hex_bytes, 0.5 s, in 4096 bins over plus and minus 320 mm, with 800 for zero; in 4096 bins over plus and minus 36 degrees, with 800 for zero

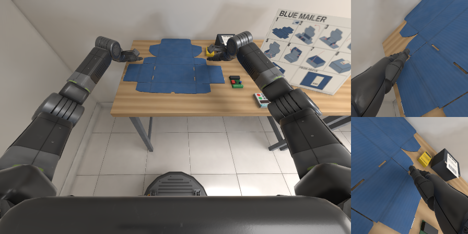R 228 466 592, 0 100 -7, -5 7 100, 28, tips 56 104 74, 26 140 101, 4 153 102, -18 144 97, -39 121 88. L -241 475 608, 0 100 2, -12 2 -99, 29, tips 56 -104 74, 26 -141 100, 5 -154 102, -17 -145 98, -39 -120 89. Base. Head 0 55. Camera 1354, 0 85 53, 100 0 0

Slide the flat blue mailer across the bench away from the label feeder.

81A8048EC800800800B3E80080080080080080080080080080080080080080080080880C8ED800800800B29800800800800800800800800800800800800800800800800800800800800
